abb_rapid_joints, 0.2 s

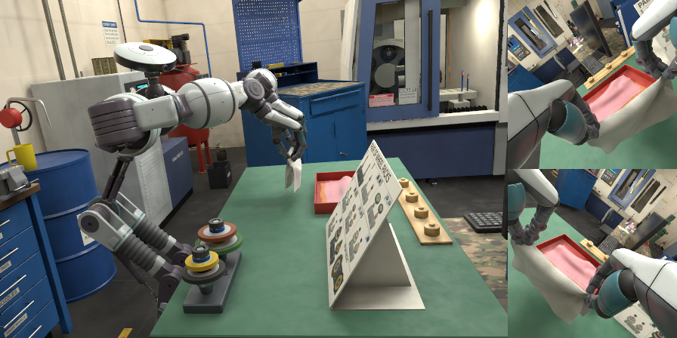R joints -27 107 65 123 74 -63 49, 671 -327 190, 0 0 -100, 100 9 0, 0, tips 23 52 151, 30 72 154, 6 72 154. L joints 126 21 -85 110 60 -85 76, 690 -133 192, 1 0 -100, -98 22 -1, 0, tips 21 -50 154, 30 -62 155, 6 -66 155. Torso joints 390. Base. Camera 668 -1687 546, -9 96 -28, 99 6 -11
T_ROB_R: MoveAbsJ [-27.4,106.9,64.6,122.5,73.6,-63.4,48.6], vmax, fine, tool0;
T_ROB_R: g_MoveTo 0.0;
T_ROB_R: Set_thumb [22.7,52.1,150.8];
T_ROB_R: Set_index [30.2,71.9,153.7];
T_ROB_R: Set_middle [6.1,72.2,153.6];
T_ROB_L: MoveAbsJ [125.8,21.5,-85.4,109.9,60.4,-85.2,76.3], vmax, fine, tool0;
T_ROB_L: g_MoveTo 0.0;
T_ROB_L: Set_thumb [20.5,-50.1,153.8];
T_ROB_L: Set_index [29.6,-61.7,154.6];
T_ROB_L: Set_middle [6.1,-65.5,154.8];
Set_torso [389.6];
Set_base [0.0,0.0,0.0];

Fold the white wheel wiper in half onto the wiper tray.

T_ROB_R: MoveAbsJ [-28.4,108.2,63.8,120.6,73.0,-61.6,48.5], vmax, fine, tool0;
T_ROB_R: Set_thumb [22.7,62.1,146.9];
T_ROB_R: Set_index [29.6,63.3,150.6];
T_ROB_R: Set_middle [6.2,69.4,152.3];
T_ROB_L: MoveAbsJ [124.9,21.2,-85.8,108.0,59.3,-83.9,75.1], vmax, fine, tool0;
T_ROB_L: Set_thumb [23.2,-71.1,146.3];
T_ROB_L: Set_index [29.1,-48.3,148.8];
T_ROB_L: Set_middle [6.6,-58.5,151.3];
Set_base [0.1,0.0,0.0];
